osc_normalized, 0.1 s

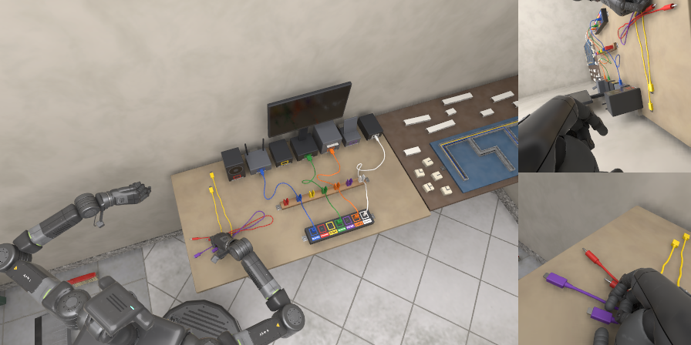R 416 -47 -1, -26 22 -94, 64 77 0, 12, tips 17 28 106, 18 66 108, 6 44 74, -10 40 66, -22 40 59. L 516 286 228, 84 7 -53, -9 100 0, 29, tips 15 -16 124, 15 -77 126, 6 -44 74, -10 -40 66, -22 -39 60. Base. Camera 98 -405 1461, 45 18 -88, 32 -95 -4

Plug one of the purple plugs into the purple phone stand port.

[0.000, 0.001, -0.005, 0.000, 0.000, 0.000, 0.74, 0.000, 0.000, 0.000, 0.000, 0.000, 0.000, 0.000, 0.000, 0.000, 0.000, 0.000, 0.000, 0.000, 0.000, 0.000, 0.000, 0.000, 0.000, 0.000, 0.000, 0.000, 0.39, 0.000, 0.000, 0.000, 0.000, 0.000, 0.000, 0.000, 0.000, 0.000, 0.000, 0.000, 0.000, 0.000, 0.000, 0.000, 0.000, 0.000, 0.000]
